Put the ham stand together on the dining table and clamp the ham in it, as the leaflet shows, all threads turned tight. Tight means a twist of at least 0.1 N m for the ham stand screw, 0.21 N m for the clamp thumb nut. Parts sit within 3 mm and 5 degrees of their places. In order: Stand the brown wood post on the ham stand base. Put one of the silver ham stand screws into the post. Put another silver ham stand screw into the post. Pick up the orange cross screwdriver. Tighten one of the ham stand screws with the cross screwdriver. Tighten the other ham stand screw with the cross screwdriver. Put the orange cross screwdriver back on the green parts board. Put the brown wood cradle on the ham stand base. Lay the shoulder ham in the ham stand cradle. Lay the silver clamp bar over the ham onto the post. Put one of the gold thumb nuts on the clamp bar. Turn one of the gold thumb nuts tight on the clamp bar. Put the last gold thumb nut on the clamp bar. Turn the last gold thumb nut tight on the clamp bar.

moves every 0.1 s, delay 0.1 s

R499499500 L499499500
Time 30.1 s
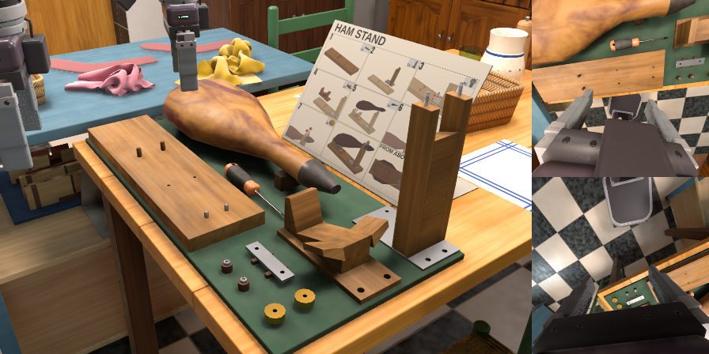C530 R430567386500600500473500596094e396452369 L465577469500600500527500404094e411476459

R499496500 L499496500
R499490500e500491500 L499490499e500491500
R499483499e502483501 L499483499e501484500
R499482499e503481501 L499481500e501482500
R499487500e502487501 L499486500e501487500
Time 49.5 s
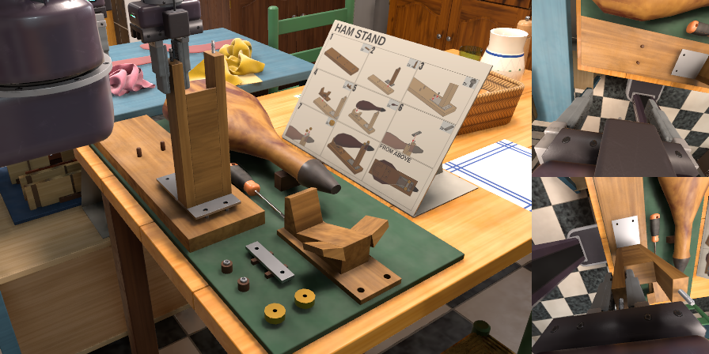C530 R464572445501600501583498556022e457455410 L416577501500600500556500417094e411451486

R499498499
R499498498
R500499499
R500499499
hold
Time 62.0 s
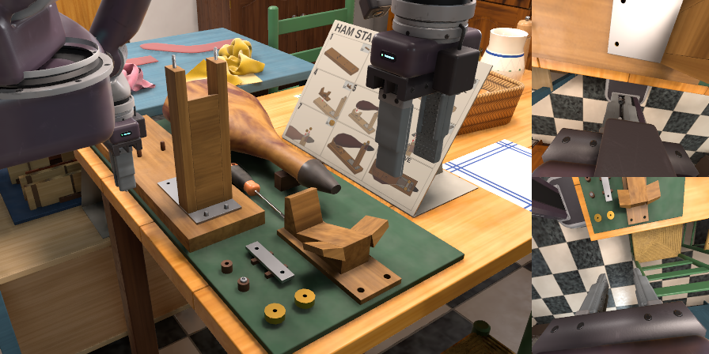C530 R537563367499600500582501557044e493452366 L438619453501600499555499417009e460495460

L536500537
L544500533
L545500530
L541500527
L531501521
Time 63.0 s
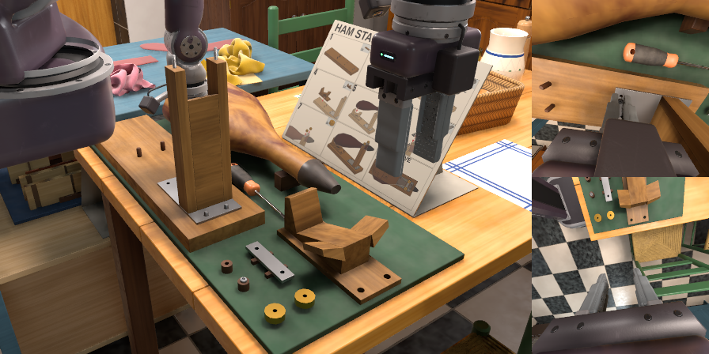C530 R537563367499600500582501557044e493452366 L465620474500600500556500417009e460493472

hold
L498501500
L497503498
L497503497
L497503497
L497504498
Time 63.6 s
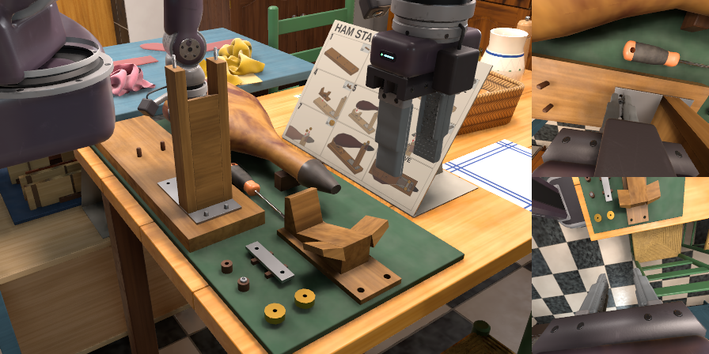C530 R537563367499600500582501557044e493452366 L465622473500600500556500417009e460494472

L498505499
L498505499
L499504500
L499502500
L499502500
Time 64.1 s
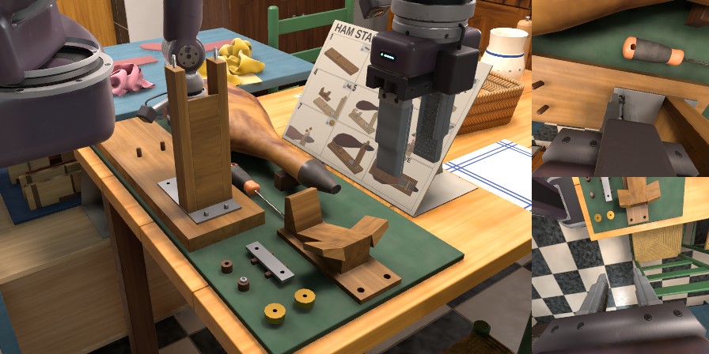C530 R537563367499600500582501557044e493452366 L464624473500600500556500417009e461497472

L499503500
L499503500
L499502500
L498502500
L499499500
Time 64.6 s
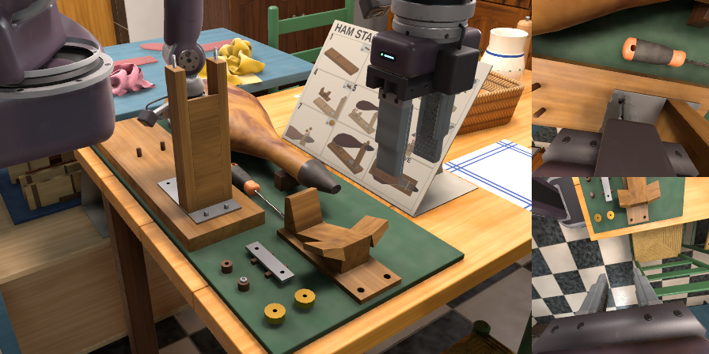C530 R537563367499600500582501557044e493452366 L464626473500600500556500417009e461498472

hold
hold
hold
hold
hold
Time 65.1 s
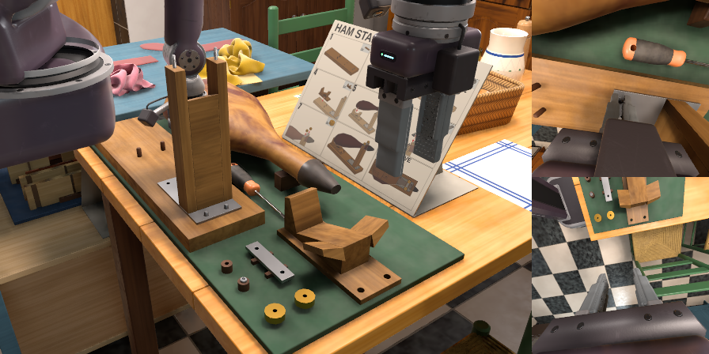C530 R537563367499600500582501557044e493452366 L464626473500600500556500417009e461498472

L498499500500500500510
L498499500500500500508
hold
hold
L498495500
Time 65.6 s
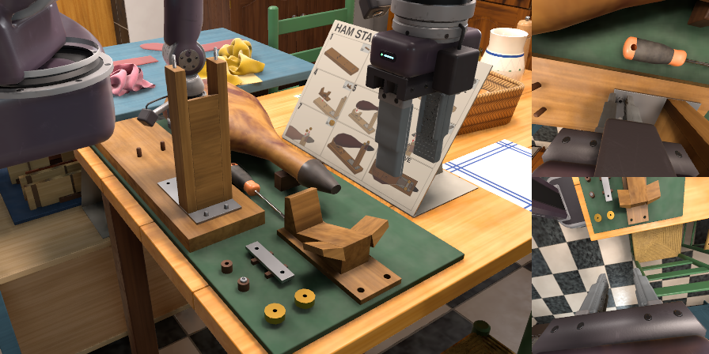C530 R537563367499600500582501557044e493452366 L464625473500600500556500417017e461498472

L497484499
L488480493
L473487482
L460495474
L455498472
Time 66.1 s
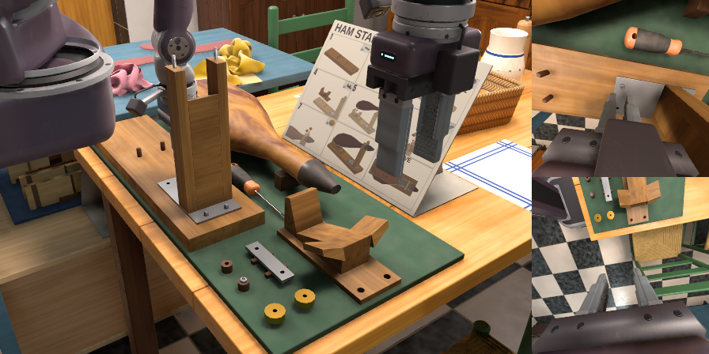C530 R537563367499600500582501557044e493452366 L454619466500600500556500417017e459492468

L456499470
L459499466
L471499462500500500528
L494500457
L512500454
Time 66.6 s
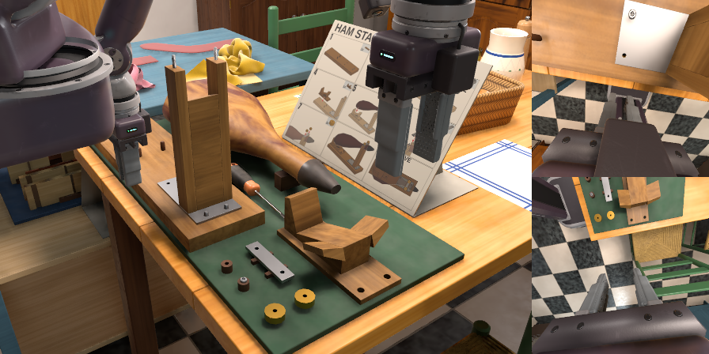C530 R537563367499600499582501557044e493452366 L438619449500600501556501417017e462496448

L524500453
L529501454
L530501456
L530500457498500500500
L533500457
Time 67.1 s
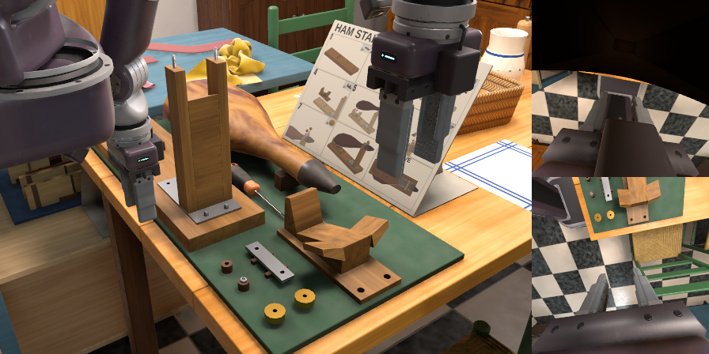C530 R537563367499600500582501557044e493452366 L453619422500600501556501417045e460492420

L537501460
L541502465
L544503469
L545504472
L543504476
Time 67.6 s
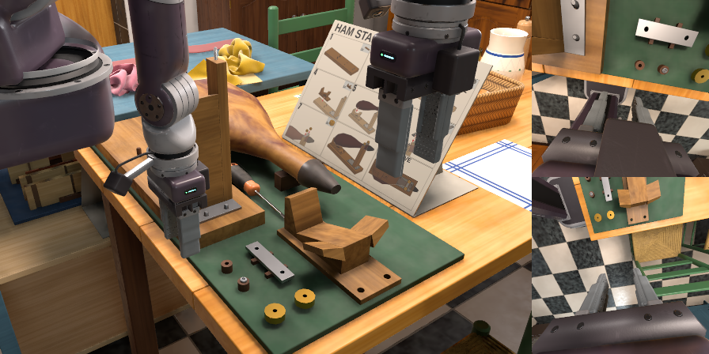C530 R537563367499600500582501557044e493452366 L473621405500600500556501417045e461496411

L541505482
L534507491
L525508501
L515506506
L506502505
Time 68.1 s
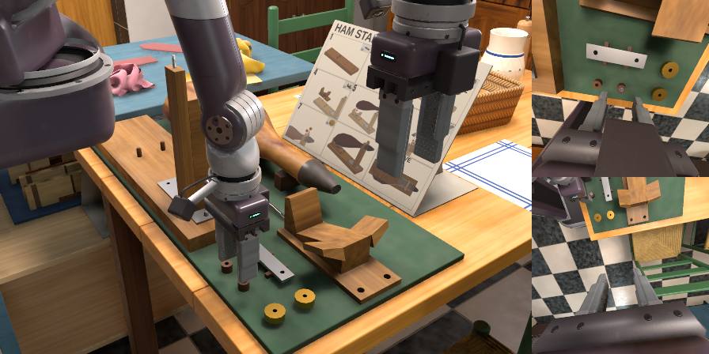C530 R537563367499600500582501557044e493452366 L492625400499600500556500417045e465504412

hold
hold
hold
L498500500500500500470
L498502500
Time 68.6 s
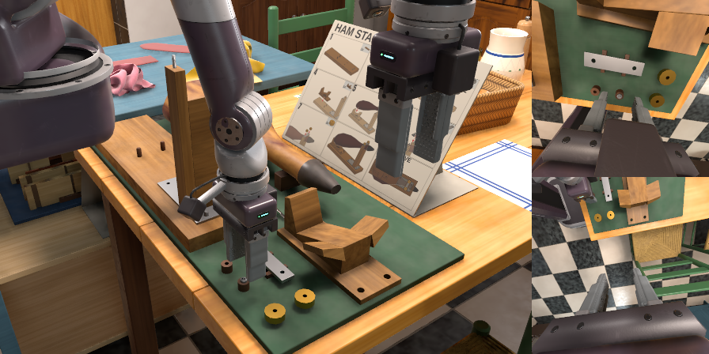C530 R537563367499600500582501557044e493452366 L492626401500600500556500417045e465505413

L497504499
L497504499
L497504499
L497504499
L497504500
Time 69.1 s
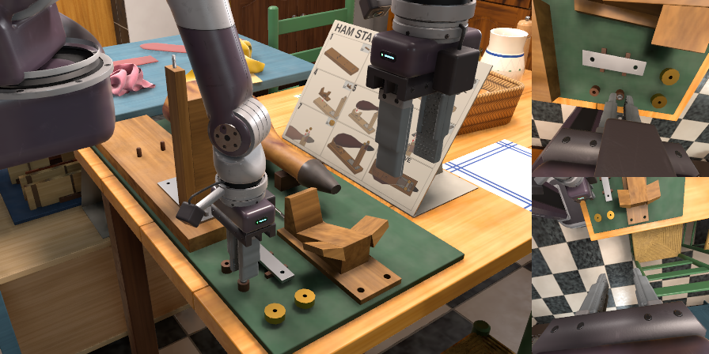C530 R537563367499600500582501557044e493452366 L491628400500600500556500417015e465507412

L498504500
L498504500
L499504500
L499503500
L499502500
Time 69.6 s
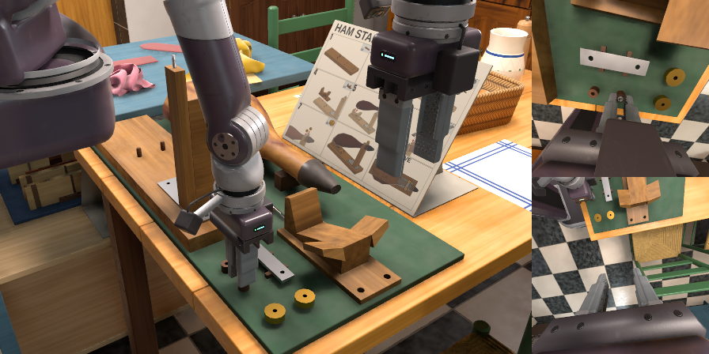C530 R537563367499600500582501557044e493452366 L491631400500600500556500417015e465509412

L499502500
L499502501
L499502501
L499499500
hold
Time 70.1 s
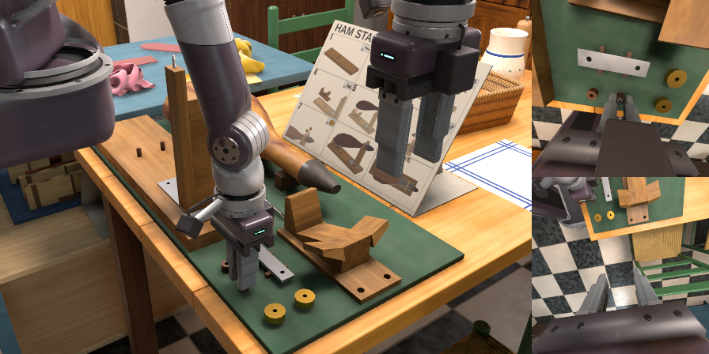C530 R537563367499600500582501557044e493452366 L491632400500600500556500417015e465510412

hold
hold
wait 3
L499499501500500500484
hold
hold
